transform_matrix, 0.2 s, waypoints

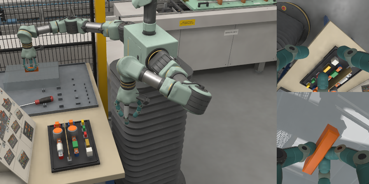R 550 -542 956, 0 0 -100, 23 97 0, 10, tips 0 -19 146, 7 7 142, -7 7 143. L 303 369 1157, 0 0 -100, 51 86 0, 48, tips 0 32 146, 28 -16 146, -28 -16 147. Base. Camera 762 1390 2027, -37 -75 -56, -90 43 3
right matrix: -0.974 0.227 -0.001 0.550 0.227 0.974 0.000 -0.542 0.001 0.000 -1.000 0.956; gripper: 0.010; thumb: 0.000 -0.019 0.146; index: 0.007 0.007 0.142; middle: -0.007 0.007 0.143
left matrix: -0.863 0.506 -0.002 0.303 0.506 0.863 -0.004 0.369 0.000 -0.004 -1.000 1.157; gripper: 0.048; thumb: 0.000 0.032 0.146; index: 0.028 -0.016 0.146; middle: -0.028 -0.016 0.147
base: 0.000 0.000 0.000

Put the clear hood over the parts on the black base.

right matrix: -0.980 0.201 0.002 0.547 0.201 0.980 -0.006 -0.531 -0.003 -0.006 -1.000 1.009; gripper: 0.000; thumb: 0.000 0.007 0.131; index: 0.003 -0.012 0.134; middle: -0.002 -0.011 0.135
left matrix: -0.863 0.506 -0.002 0.303 0.506 0.863 -0.005 0.369 -0.001 -0.005 -1.000 1.157
